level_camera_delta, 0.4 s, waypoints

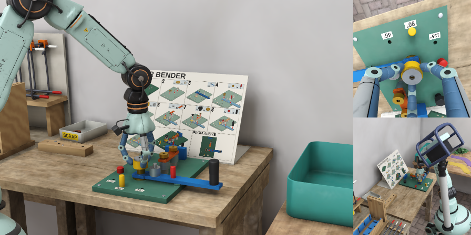R -118 517 1426, 0 100 -1, -37 1 93, 37, tips 0 -26 146, 22 13 146, -23 14 146. Base. Camera 570, -1 26 96, 100 2 0

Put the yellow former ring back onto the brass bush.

R499516499500500500485t500516493i480488490m520488490 B500500500
